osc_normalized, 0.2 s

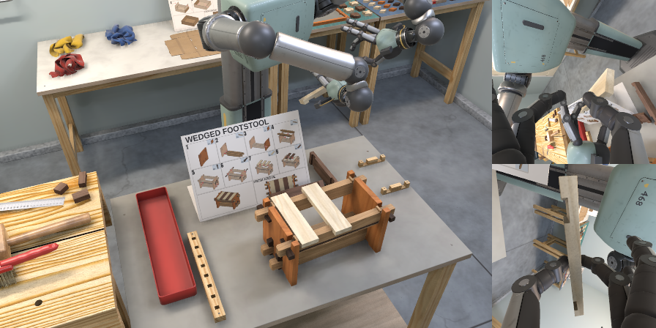R 395 -10 1215, -86 34 -39, -47 -21 86, 9, tips 0 -14 144, 23 77 145, 0 13 146, -23 78 145. L 420 79 1323, -80 -30 -51, 42 33 -85, 23, tips 0 21 145, 23 -102 130, 0 -20 147, -23 -103 129. Base. Camera 1312 -945 1995, -64 42 -65, 57 82 -3

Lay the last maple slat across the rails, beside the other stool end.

[-0.079, -0.049, 0.179, 0.210, 0.061, 0.085, 1.00, 0.000, 0.000, 0.000, 0.000, 0.000, 0.000, 0.000, 0.000, 0.000, 0.000, 0.000, 0.000, -0.001, -0.006, 0.001, 0.000, 0.000, 0.000, 0.63, 0.000, 0.000, 0.000, 0.000, 0.000, 0.000, 0.000, 0.000, 0.000, 0.000, 0.000, 0.000, 0.000, 0.000, 0.000]
